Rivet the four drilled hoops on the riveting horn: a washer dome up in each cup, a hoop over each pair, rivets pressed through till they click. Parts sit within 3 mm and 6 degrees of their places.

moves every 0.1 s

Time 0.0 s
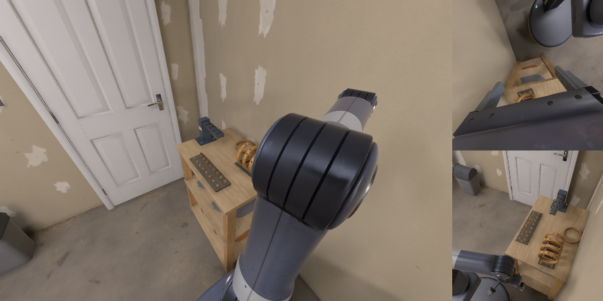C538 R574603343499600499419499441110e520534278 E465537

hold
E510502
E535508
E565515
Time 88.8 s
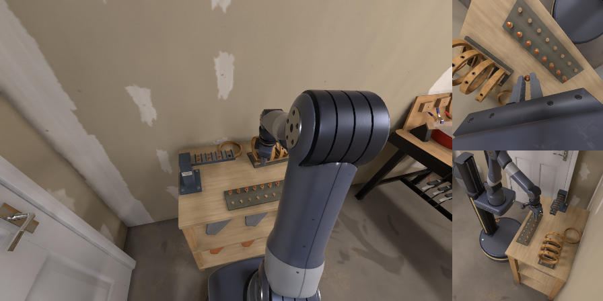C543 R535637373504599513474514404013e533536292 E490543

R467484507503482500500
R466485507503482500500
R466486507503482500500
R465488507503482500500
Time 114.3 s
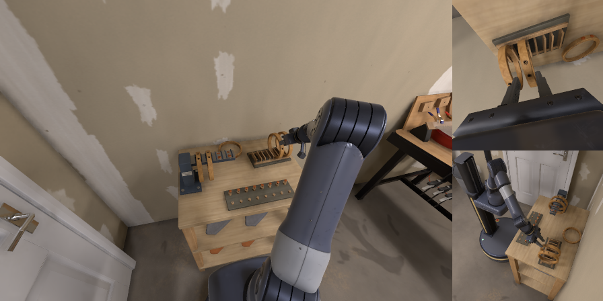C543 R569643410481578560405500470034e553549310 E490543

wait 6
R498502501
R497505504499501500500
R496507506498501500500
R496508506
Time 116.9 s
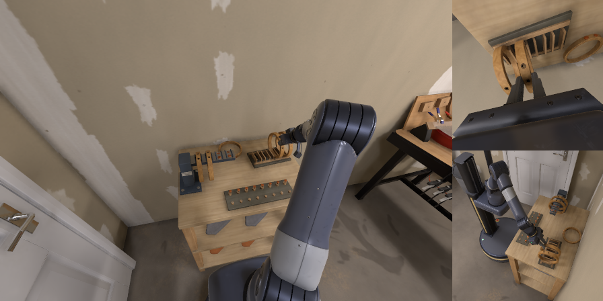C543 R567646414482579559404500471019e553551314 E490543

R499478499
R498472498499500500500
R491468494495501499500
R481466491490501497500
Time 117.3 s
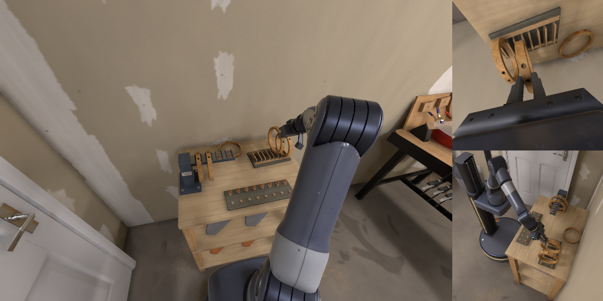C543 R564634412484583554404499472019e550547309 E490543

R473472487486501496500
R469479485484501496500
R467486485483501496500
R467490485483501496500
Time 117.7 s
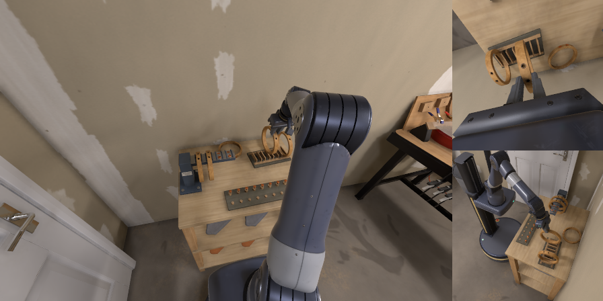C543 R551625406491594532404500473019e542544307 E490543

R466494485483502496500
R465497486483502496500
R465500487482501496500
R464503487482501497500
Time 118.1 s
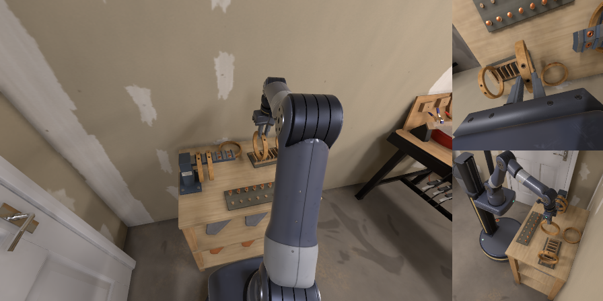C543 R538624400498600510403500475019e535547311 E490543

R464506488483501497500
R465508489484501497500
R462512488488501498500
R459516487492501499500
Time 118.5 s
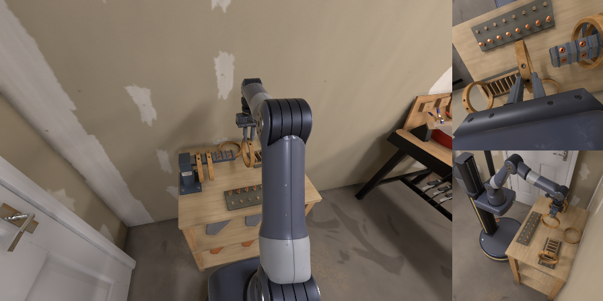C543 R519629394504599485403500477019e527553319 E490543

R458515487
R460511490499500500500
R459505490
R459501491
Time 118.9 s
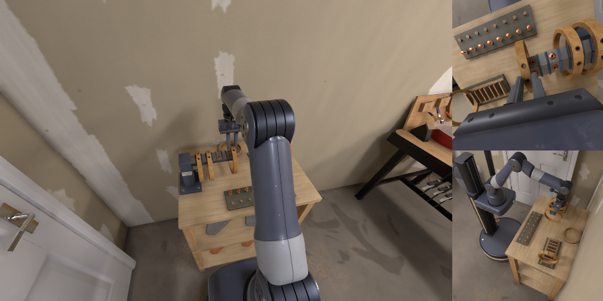C543 R501634389504598483403500478019e519554319 E490543

R461499491
R466500492500500501500
R477504494
R489506496
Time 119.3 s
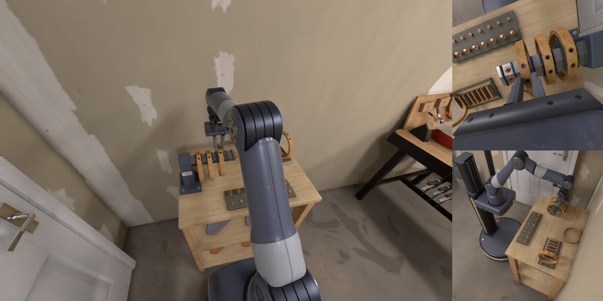C543 R488635386504598483403500477019e513554318 E490543

R497504498
hold
R501499499
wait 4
R502499499
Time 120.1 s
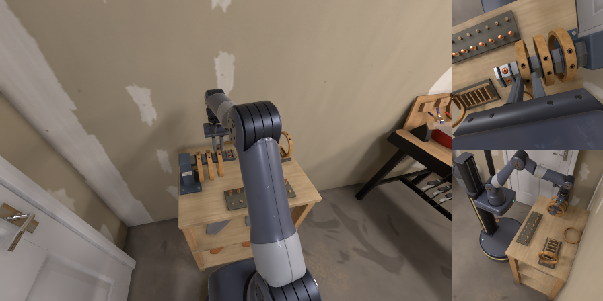C543 R488636386504598483403500477019e512555318 E490543

hold
hold
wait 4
R501502499
R501506499
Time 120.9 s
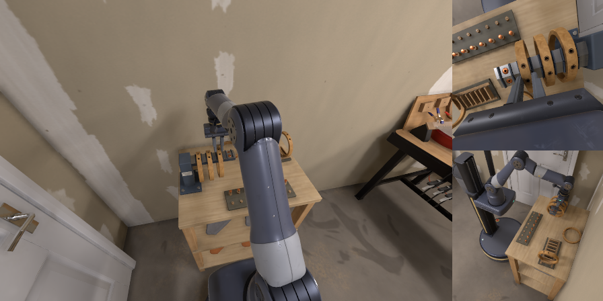C543 R488637386504598483403500477019e513555319 E490543

R501507499
R501505499
R501503499
hold
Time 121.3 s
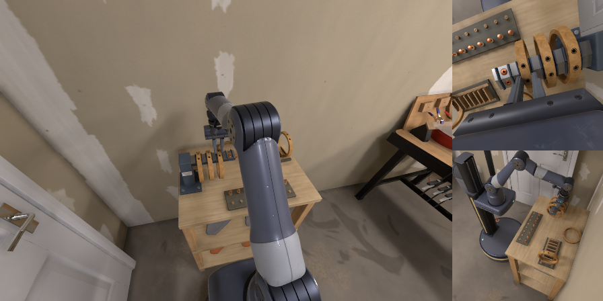C543 R488639386504598483403500477019e512555319 E490543

hold
R500500499500500500510
R500500499500500500507
R501500499
hold
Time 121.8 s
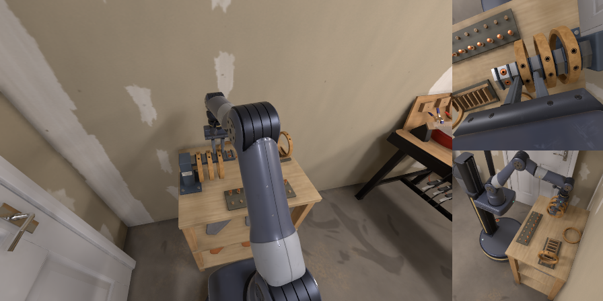C543 R488639386504598483403500477026e512555319 E490543

hold
hold
R501493500500500500507
R502485502
R511478506501499500500
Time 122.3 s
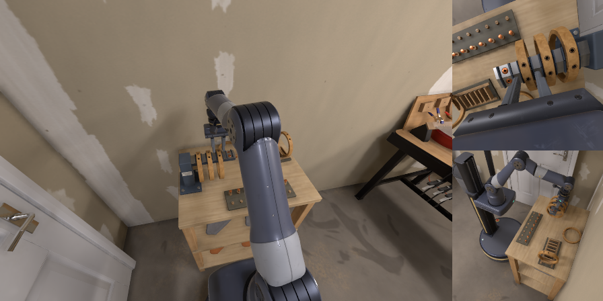C543 R488637386504598482403500477033e512555319 E490543

R524475509502499501500
R537478513505500501500
R547482515507499501500
R551487515507499501500
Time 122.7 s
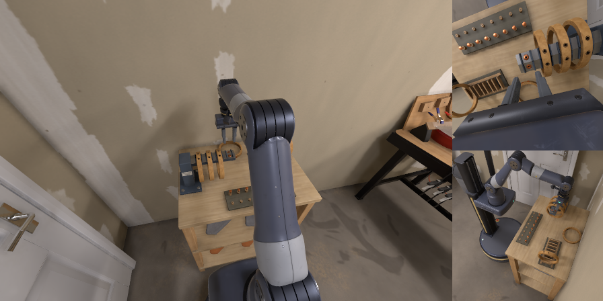C543 R500628392503599488403500477033e520552318 E490543

R553490515508499502500
R552494515508499502500
R553495515509499501500
R553497515509498501500
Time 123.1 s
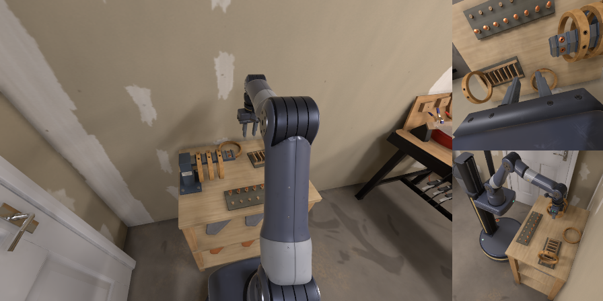C543 R522624400500600499403499475033e530550316 E490543

R553499515508499502500
R552501515508499502500
R552503516508499501500
R552504516508499501500
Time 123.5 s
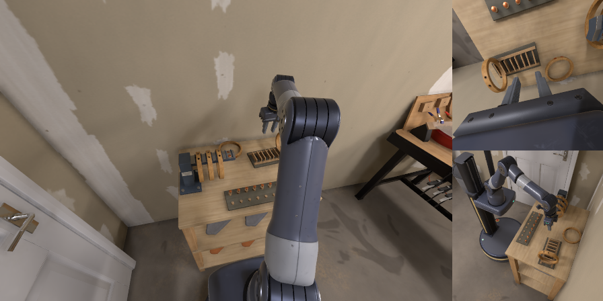C543 R548625408496599513404500473033e540551318 E490543

R552506516508499502500
R552509516508499502500
R548513516507499501500
R541519516505499501500
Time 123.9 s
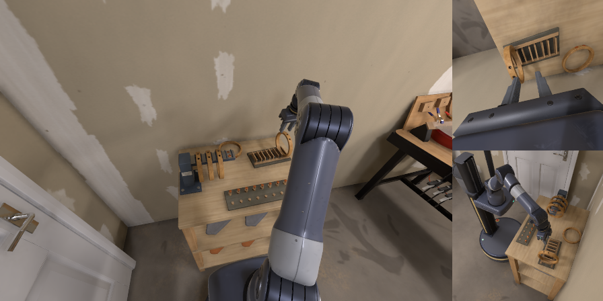C543 R568628415492597523404499471033e551558322 E490543

R532522515503500500500
R517520511
R505515506
R500508502
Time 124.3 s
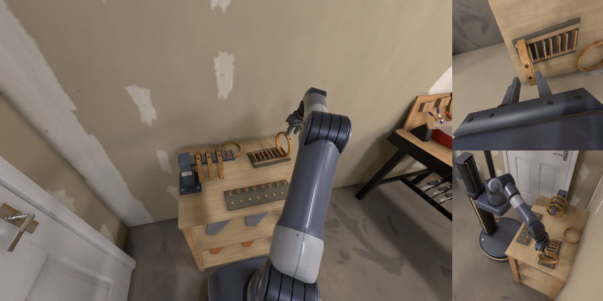C543 R579638422492596526404500471033e556565327 E490543

R499502499
hold
hold
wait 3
R499499499
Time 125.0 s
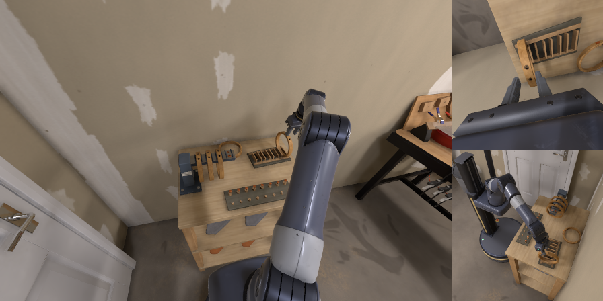C543 R579639422492596526404500471033e556565328 E490543

hold
hold
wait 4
R499502499
R498506500
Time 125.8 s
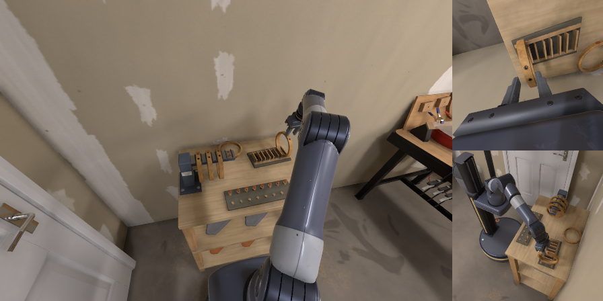C543 R578640422492596526404500471033e556565328 E490543

R498510501
R498511501
R499509501
R499505501
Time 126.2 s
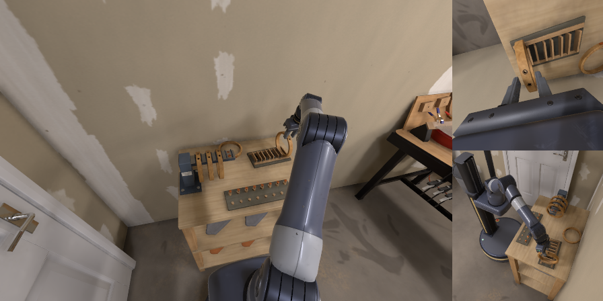C543 R578644423492596526404500471033e556567329 E490543

R500502500
hold
hold
hold
R500499499500500500466
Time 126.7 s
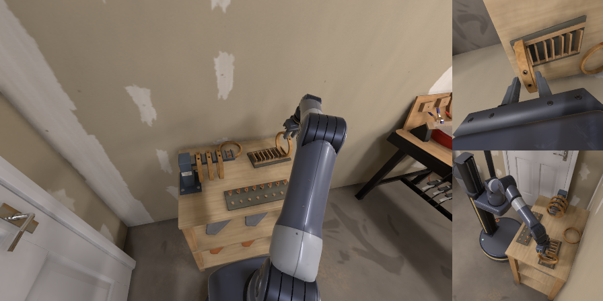C543 R578645423492596526404500471033e556567329 E490543

hold
hold
hold
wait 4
R500492499
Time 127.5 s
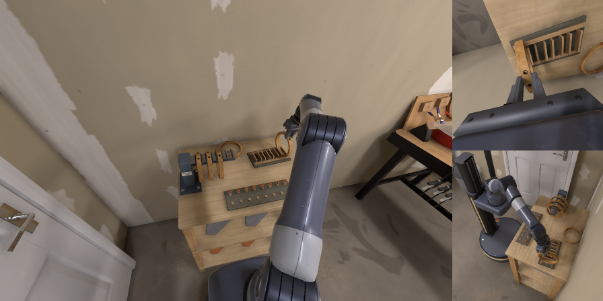C543 R578645423492596526404500471019e556568329 E490543

R500485499
R499479498
R496477496
R487480490499500500500
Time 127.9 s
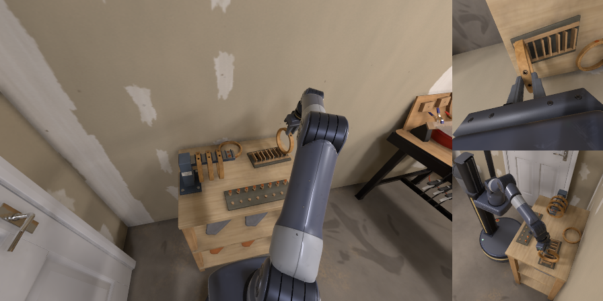C543 R577637423492596526404500471019e555565328 E490543

R476486483498500500500
R464490477496501499500
R456493473494501498500
R453496472493502498500
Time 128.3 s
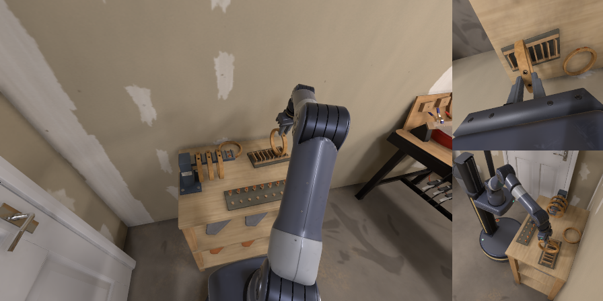C543 R563633413494598521404500472019e547555321 E490543

R453498472492502499500
R452499473492502499500
R452500474493502499500
R452501475493502499500
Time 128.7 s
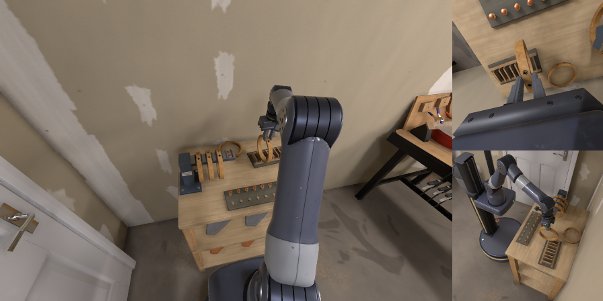C543 R542633401498600510403500475019e537549314 E490543

R452501476493502499500
R451501478494501499500
R451500480495500499500
R453500483
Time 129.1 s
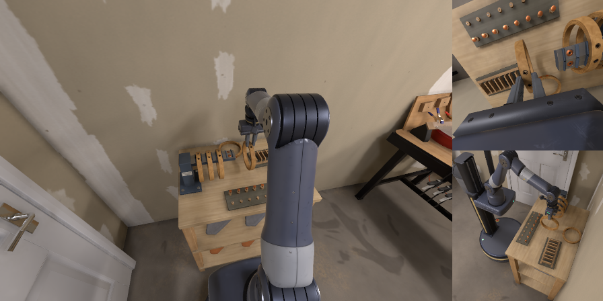C543 R521633392501600501403501477019e528546311 E490543

R456500487
R459499490
R463500492500501501500
R475504494
